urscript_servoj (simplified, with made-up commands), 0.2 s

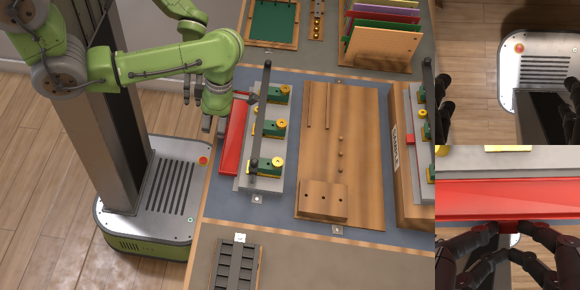R joints -22 -51 44 99 142 117 -107, 242 -127 843, -6 0 -100, 1 -100 0, 18, tips 18 -16 146, 18 18 147, -18 6 144, -18 -5 144. L joints -22 -32 -9 93 163 62 -85, 126 179 638, 0 0 -100, 0 -100 0, 126, tips 18 74 147, 18 -74 147, -18 -74 147, -18 74 147. Torso joints 810. Base. Camera 357 -750 1692, -10 55 -83, 99 17 -1
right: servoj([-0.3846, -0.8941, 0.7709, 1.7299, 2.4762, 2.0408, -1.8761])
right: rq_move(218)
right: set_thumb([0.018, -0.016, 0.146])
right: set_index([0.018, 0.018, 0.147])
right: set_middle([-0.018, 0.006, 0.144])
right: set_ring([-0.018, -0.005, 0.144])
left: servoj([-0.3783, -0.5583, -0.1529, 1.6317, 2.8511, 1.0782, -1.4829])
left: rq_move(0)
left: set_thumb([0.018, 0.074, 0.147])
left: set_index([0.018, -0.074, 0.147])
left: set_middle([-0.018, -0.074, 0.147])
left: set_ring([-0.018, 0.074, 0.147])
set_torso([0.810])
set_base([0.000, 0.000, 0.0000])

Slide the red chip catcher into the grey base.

right: servoj([-0.3559, -0.8686, 0.7994, 1.6802, 2.4574, 2.1076, -1.9405])
right: rq_move(248)
right: set_thumb([0.018, -0.002, 0.141])
right: set_index([0.018, -0.003, 0.138])
right: set_middle([-0.018, -0.007, 0.138])
right: set_ring([-0.018, 0.009, 0.138])
left: servoj([-0.3762, -0.5580, -0.1528, 1.6315, 2.8510, 1.0784, -1.4852])
set_base([0.000, 0.000, 0.0004])
